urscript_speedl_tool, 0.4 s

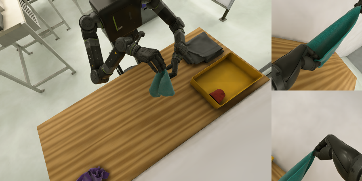R 59 522 347, 60 65 -47, 51 -76 -40, 0, tips 15 39 125, 18 52 126, 4 51 125, -12 47 122, -27 49 109. L 71 747 425, -88 31 -36, -38 0 93, 0, tips 16 -38 125, 22 -50 126, 2 -47 126, -12 -47 122, -27 -49 109. Base. Camera 1786, -12 91 40, 99 14 0

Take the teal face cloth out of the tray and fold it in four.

speedl(in_tool([-0.024, -0.014, -0.007, 0.00, 0.00, 0.00]), a=5) # right
rq_move(255) # right
set_thumb([0.000, 0.000, 0.000]) # right
set_index([0.000, 0.000, 0.000]) # right
set_middle([0.000, 0.000, 0.000]) # right
set_ring([0.000, 0.000, 0.000]) # right
set_little([0.000, 0.000, 0.000]) # right
speedl(in_tool([-0.001, 0.010, -0.039, 0.07, -0.21, 0.21]), a=5) # left
rq_move(255) # left
set_thumb([0.000, 0.000, 0.000]) # left
set_index([0.000, 0.000, 0.000]) # left
set_middle([0.000, 0.000, 0.000]) # left
set_ring([0.000, 0.000, 0.000]) # left
set_little([0.000, 0.000, 0.000]) # left
set_base([0.000, 0.000, 0.000])
